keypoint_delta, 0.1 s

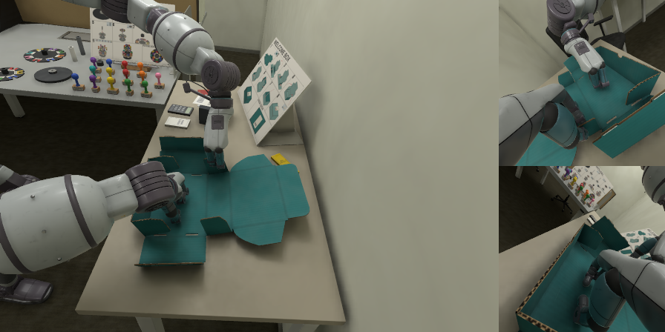R -127 634 490, 23 97 2, -5 -1 100, 9, tips 24 38 131, 27 79 131, 9 54 89. L -40 564 636, 7 99 14, -5 -14 99, 0, tips 21 -47 153, 29 -65 154, 6 -65 154. Base. Camera 1384, 7 67 74, 99 -11 0

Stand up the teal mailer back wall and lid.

R501512498500500493500501502t500498502i499502503m500500498 L469497498524497504524498495t503476490i501514493m500509495 B500500500
